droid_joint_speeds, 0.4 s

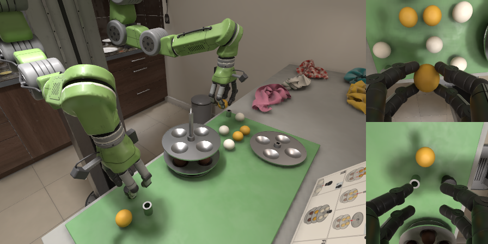R joints 0 -5 68 42 56 -134 -133, 533 -171 124, -1 11 -99, -100 -7 0, 36, tips 19 -26 146, 18 26 146, -18 26 146, -18 -26 147. L joints 13 -20 87 37 48 -131 118, 489 296 141, 0 0 -100, -12 -99 -1, 20, tips 18 18 146, 18 -18 146, -18 -19 146, -18 18 146. Torso joints 815. Base. Camera 852 -306 503, -59 60 -55, 73 68 -3

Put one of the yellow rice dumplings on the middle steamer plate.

[0.09, 0.06, -0.27, 0.11, -0.36, 0.21, -0.28, 0.71, 0.000, 0.000, 0.000, 0.000, 0.000, 0.000, 0.000, 0.000, 0.000, 0.000, 0.000, 0.000, -0.46, 0.56, -0.20, -0.42, -0.05, 0.09, 0.36, 0.96, 0.000, 0.003, 0.002, 0.000, 0.000, 0.001, 0.000, 0.000, 0.000, 0.000, 0.000, 0.000, 0.000, 0.000, 0.000, 0.000]
